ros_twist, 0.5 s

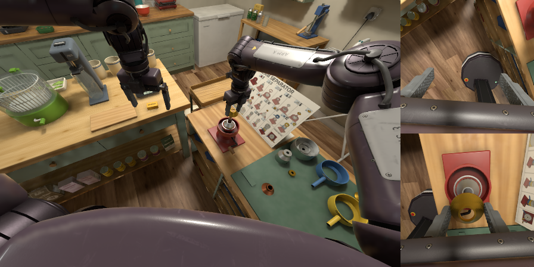R 616 -91 225, -1 0 -100, 57 -82 0, 55. L 462 224 373, 0 0 -100, 0 -100 0, 110. Base. Camera 130 11 692, 58 7 -81, 12 -99 0

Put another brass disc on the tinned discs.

right_twist: {linear: {x: 0.004, y: 0.003, z: 0.001}, angular: {x: 0.00, y: 0.00, z: 0.00}}
right_gripper: {position: 0.046}
left_twist: {linear: {x: -0.001, y: -0.001, z: 0.001}, angular: {x: 0.00, y: 0.00, z: 0.00}}
left_gripper: {position: 0.110}
cmd_vel: {linear: {x: 0.000, y: 0.000}, angular: {z: 0.000}}
